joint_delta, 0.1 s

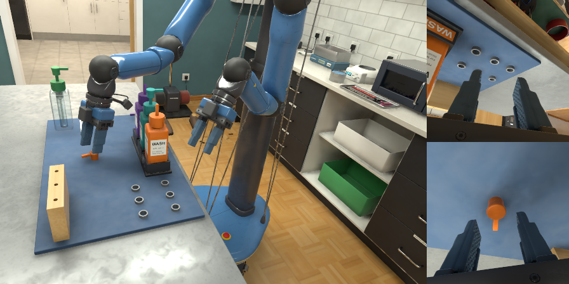R joints -30 46 50 -3 -81 13, 659 105 59, 25 8 -97, -29 96 0, 48. L joints 18 -11 139 0 -93 0, 433 328 127, 55 17 -82, -30 95 0, 42. Torso joints 702. Base. Camera 830 881 532, -54 -68 -50, -82 57 12

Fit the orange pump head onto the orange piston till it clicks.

R500507454502540495500 L500500500500501500500 B500500500
